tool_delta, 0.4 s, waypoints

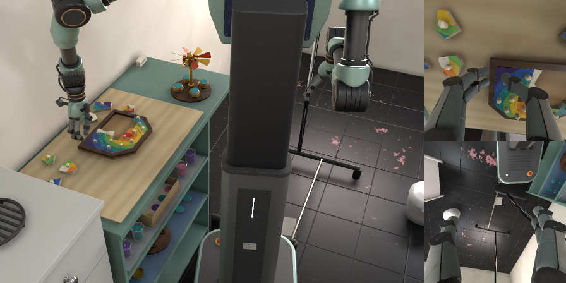R 422 986 1473, 0 100 0, -100 0 10, 126, tips 0 -75 146, 12 74 147, -12 74 147. L -448 1079 1361, -1 100 -6, 36 6 93, 19, tips 0 19 146, 12 -18 147, -12 -17 147. Base. Camera 1955, 1 63 78, 100 -1 0

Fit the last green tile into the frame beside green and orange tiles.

R500499500500500500500 L566413508493499431501t500500500i500501500m500501500 B500500500
